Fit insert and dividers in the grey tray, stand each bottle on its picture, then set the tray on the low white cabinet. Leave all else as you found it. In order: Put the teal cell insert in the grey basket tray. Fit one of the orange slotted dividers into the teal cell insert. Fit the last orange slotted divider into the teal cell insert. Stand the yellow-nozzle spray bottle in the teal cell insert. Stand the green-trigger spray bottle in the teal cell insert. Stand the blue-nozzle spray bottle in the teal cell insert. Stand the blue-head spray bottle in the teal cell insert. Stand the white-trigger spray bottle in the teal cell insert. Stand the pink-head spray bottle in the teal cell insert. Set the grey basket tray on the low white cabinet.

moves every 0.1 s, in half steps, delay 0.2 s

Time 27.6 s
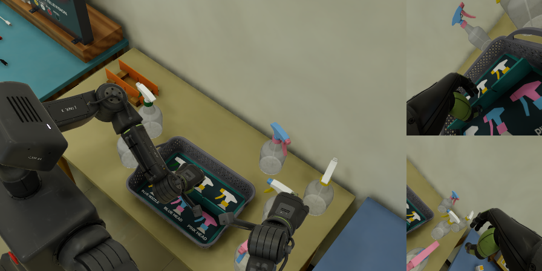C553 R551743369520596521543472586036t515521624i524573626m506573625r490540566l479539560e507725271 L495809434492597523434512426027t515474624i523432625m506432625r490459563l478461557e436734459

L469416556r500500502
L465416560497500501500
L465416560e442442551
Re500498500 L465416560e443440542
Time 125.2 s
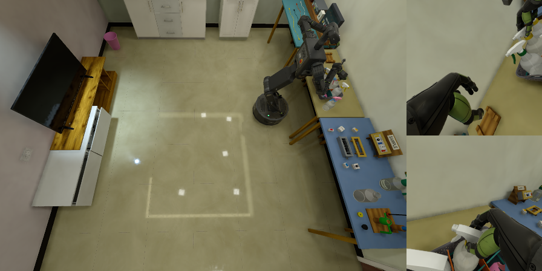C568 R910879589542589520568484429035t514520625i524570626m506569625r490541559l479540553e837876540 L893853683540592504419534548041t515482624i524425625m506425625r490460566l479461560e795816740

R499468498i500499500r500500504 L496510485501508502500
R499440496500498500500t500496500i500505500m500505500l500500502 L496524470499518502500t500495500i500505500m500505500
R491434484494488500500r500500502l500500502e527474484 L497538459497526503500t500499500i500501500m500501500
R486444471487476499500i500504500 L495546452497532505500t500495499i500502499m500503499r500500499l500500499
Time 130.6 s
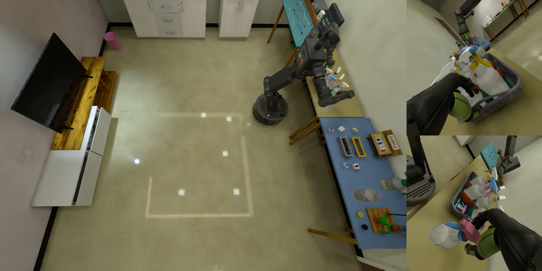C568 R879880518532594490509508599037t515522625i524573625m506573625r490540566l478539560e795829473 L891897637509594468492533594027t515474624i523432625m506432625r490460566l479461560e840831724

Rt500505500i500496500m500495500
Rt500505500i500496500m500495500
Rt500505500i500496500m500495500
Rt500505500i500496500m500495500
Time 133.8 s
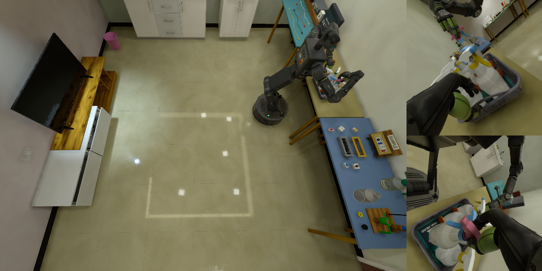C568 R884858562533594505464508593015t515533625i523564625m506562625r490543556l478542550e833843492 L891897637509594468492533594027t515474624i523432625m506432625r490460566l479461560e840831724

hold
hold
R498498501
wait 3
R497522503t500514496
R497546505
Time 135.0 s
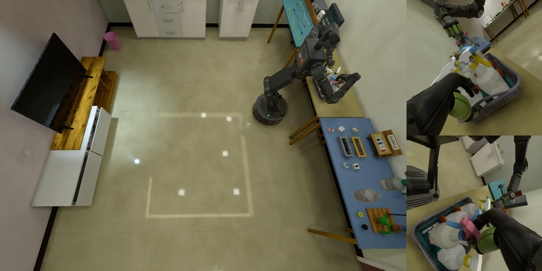C568 R884870563533594505464508593015t515533625i523563625m506562625r490543556l478542550e830848492 L891897637509594468492533594027t515474624i523432625m506432625r490460566l479461560e840831724

R498534499
R498520499t500511497i500495499m500494498
Rt500504499i500498499m500498499
R498500501t500499500i500501500m500501500
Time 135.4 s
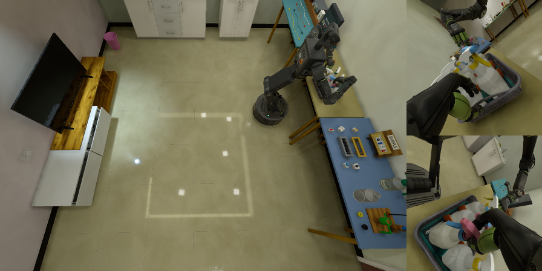C568 R884878562533594505464508593015t515533625i523563625m506562625r490543556l478542550e827851492 L891897637509594468492533594027t515474624i523432625m506432625r490460566l479461560e840831724

Rt500497500i500504500m500503500
Rt500495500i500506500m500505500
Rt500491500i500508500m500508500r500498504l500498504
Rt500493500i500503500m500505500l500499503
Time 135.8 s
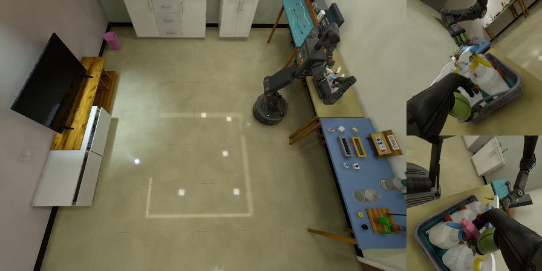C568 R884879562533594505464508593022t515529625i524567625m506565625r490543556l478542550e827851492 L891897637509594468492533594027t515474624i523432625m506432625r490460566l479461560e840831724

Rt500497500r500498507l501498506
Rr500500504l501499502
Rr500500502l500500502
R498494499r500500502l500500502
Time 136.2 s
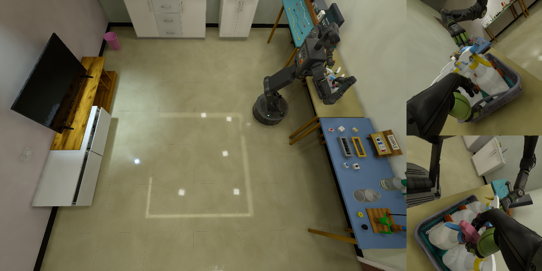C568 R884879562533594505464508593032t515523625i524570625m506570626r490541562l479540556e827851492 L891897637509594468492533594027t515474624i523432625m506432625r490460566l479461560e840831724

R498470499
R499442498t500503499m500499500r500499503l501499503
R507424488505504505500t501507499i500498500m500497499
R516424473511510511500t500502500i500501500m500499500
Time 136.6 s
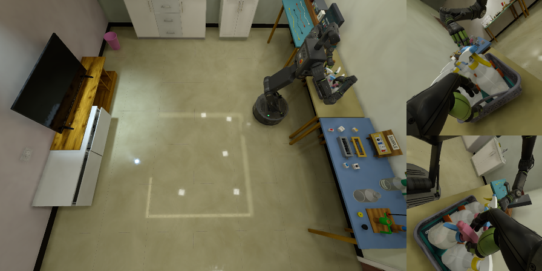C568 R884872562533594505464508593031t515524625i524570625m506570625r490541564l478539558e829849492 L891897637509594468492533594027t515474624i523432625m506432625r490460566l479461560e840831724

R524444460517514518500t500505499i500498499m500498499
R530468450520516521500t500498500i500499500m500499500
R533488447523516523500t500498500
R534508449523516523500
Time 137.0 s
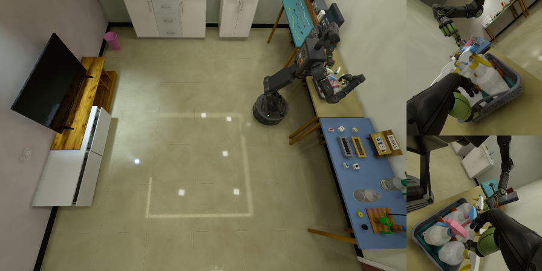C568 R889860555522597514473493596024t515529624i524568625m506568625r490540566l479539559e831844491 L891897637509594468492533594027t515474624i523432625m506432625r490460566l479461560e840831724

R528542459517514518500
R520574468512512515500
R514592475509508510500e488530509
R512600482508506506500e491530513
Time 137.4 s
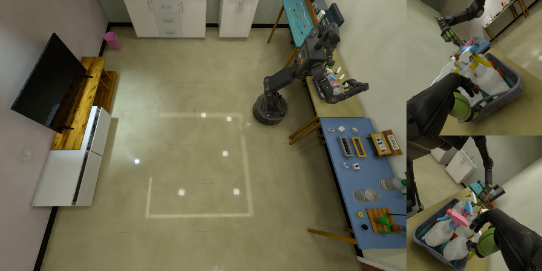C568 R895869546509596526486476596027t515526624i523568625m506567625r490540566l479539559e829848492 L891897637509594468492533594027t515474624i523432625m506432625r490460566l479461560e840831724

R509598487505506505500e496530518
R507592488505504505500e501528520
R506570490503502505500
R502548493501502504500
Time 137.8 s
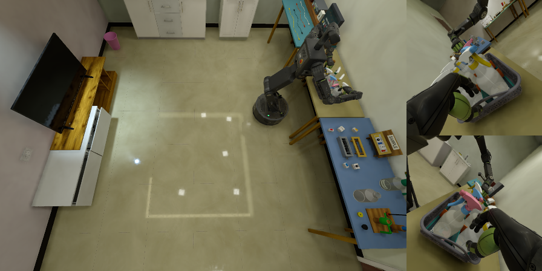C568 R898891542506595531491470595027t515526624i523568625m506567625r490540566l479539559e828854495 L891897637509594468492533594027t515474624i523432625m506432625r490460566l479461560e840831724

R499522496500502500500
R498504499
hold
hold
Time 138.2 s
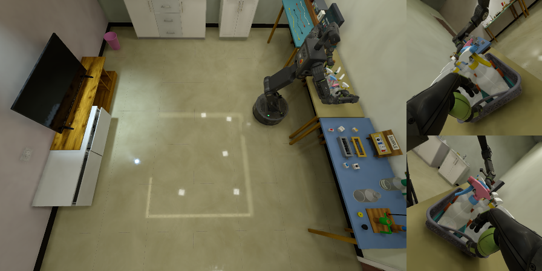C568 R898898541504595532492469595027t515526624i523568625m506567625r490540566l479539559e828856497 L891897637509594468492533594027t515474624i523432625m506432625r490460566l479461560e840831724

R499516504 L501514498
R500536508502500501500 L504532493
R499540511 L504536491
R499532513 L501528489499500498500e513514486
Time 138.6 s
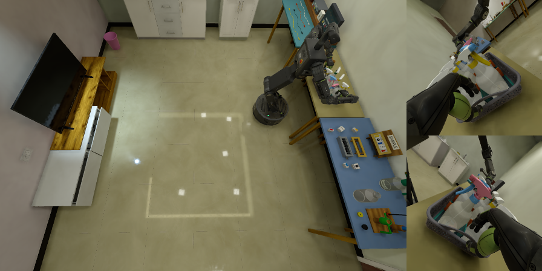C568 R898902542504595532493468595027t515526624i523568625m506567625r490540566l479539559e829858498 L892901636509594468492533594027t515474624i523432625m506432625r490460566l479461560e841833723

R498520509 L498518492
R497510505 L497510497
L498504499
hold
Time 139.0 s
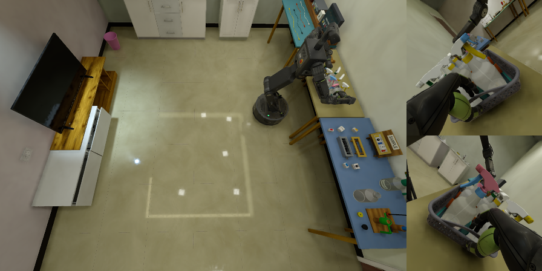C568 R899907544504594533493468594027t515526624i523568625m506567625r490540566l479539559e829860500 L892906634509594468492533594027t515474624i523432625m506432625r490460566l479461560e843835721

R500498500
Rt500504500i500495500m500496500 Lt500495500i500504500m500505500
R498498501
Rt500504500i500495500m500496500 Lt500495500i500504500m500505500
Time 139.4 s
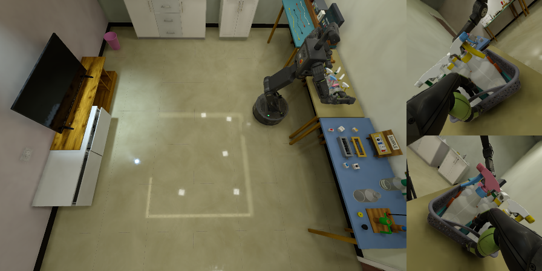C568 R899907544504594533493468594025t515527624i524567625m506567625r490540566l479539559e829860501 L892906634509594468492533594025t515473624i523433625m506433626r490460566l479461560e843835721

Rt500504500i500495500m500496500 Lt500495500i500504500m500505500
Rt500504500i500495500m500496500 Lt500496500i500504500m500505500
Rt500504500i500495500m500496500 Lt500495500i500504500m500505500
Rt500504500i500495500m500495500 Lt500495500i500504500m500505500
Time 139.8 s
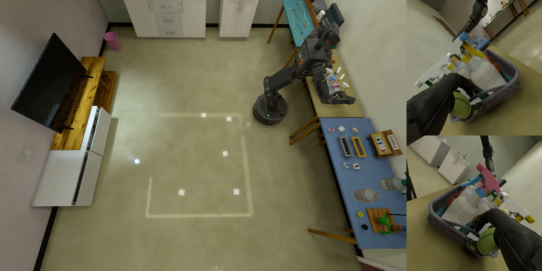C568 R899907544504594533493468594014t515532624i524560625m506561625r490540566l479539559e829860501 L892906634509594468492533594012t515467625i524438625m506440626r490460566l479461560e843835721

Rt500504500i500495500m500495500 Lt500495500i500504500m500505500
Rt500504500i500495500m500495500 Lt500495500i500504500m500506500
Rt500504500i500494500m500495500 Lt500495500i500505500
Rt500504500m500495500 Lt500496500i500505500
